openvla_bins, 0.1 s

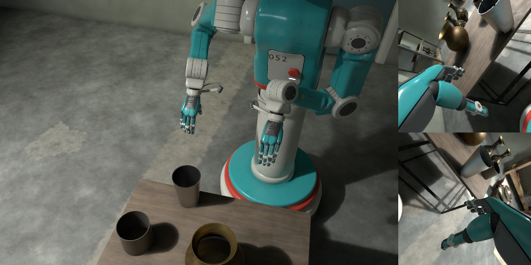R -10 -32 1013, 11 60 80, -35 77 -53, 63, tips 10 -8 81, 14 69 82, 3 70 83, -8 70 80, -19 69 68. L 175 50 882, 5 72 70, 37 -66 66, 63, tips 10 8 81, 14 -69 82, 3 -70 83, -8 -70 80, -19 -69 68. Camera 1174, -4 -72 -69

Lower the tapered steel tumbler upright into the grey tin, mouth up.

128 129 129 128 128 128 255 128 128 128 128 128 128 128 128 128 128 128 128 128 128 128 128 129 129 128 128 128 255 128 128 128 128 128 128 128 128 128 128 128 128 128 128 128
